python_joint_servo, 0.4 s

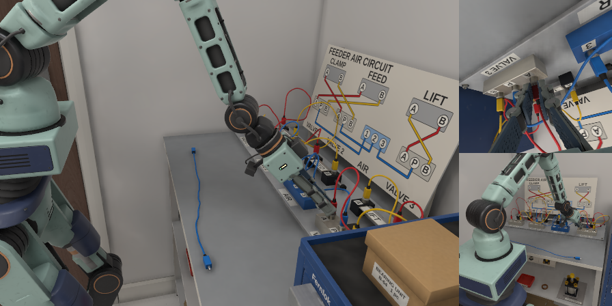R joints 18 50 0 107 4 -21 -3, 651 -217 75, 65 -25 -72, 35 94 -1, 12. Torso joints 402. Base. Camera 272 -794 504, 23 87 -43, 97 -25 2
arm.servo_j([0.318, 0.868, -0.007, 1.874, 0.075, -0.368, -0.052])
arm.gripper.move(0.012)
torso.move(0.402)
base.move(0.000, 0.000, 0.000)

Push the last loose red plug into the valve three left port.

arm.servo_j([0.321, 0.883, -0.005, 1.859, 0.072, -0.348, -0.050])
arm.gripper.move(0.000)
torso.move(0.401)
